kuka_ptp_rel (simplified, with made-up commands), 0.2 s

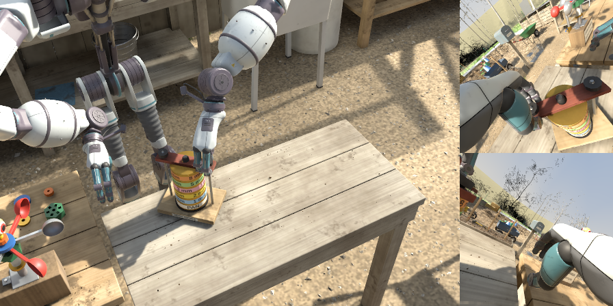R joints 99 46 -147 136 -13 -110 138, 501 -271 931, 56 -23 -80, 74 -30 61, 50, tips 21 23 153, 33 93 155, 9 93 154. L joints 111 40 -120 115 55 -37 53, 626 22 999, 1 0 -100, -74 67 -1, 32, tips 17 -33 152, 34 -84 155, 9 -87 154. Torso joints 548. Base. Camera 1568 -449 2088, -61 36 -71, 55 83 -5

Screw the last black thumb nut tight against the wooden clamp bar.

R: GRIP(50.0)
L: PTP_REL {A1 -1.48, A2 0.08, A3 1.78, A4 1.21, A5 -4.11, A6 -5.24, A7 8.15}
L: GRIP(17.3)
L: SET_thumb({thumb_x 0.5, thumb_y -1.4, thumb_z -0.5})
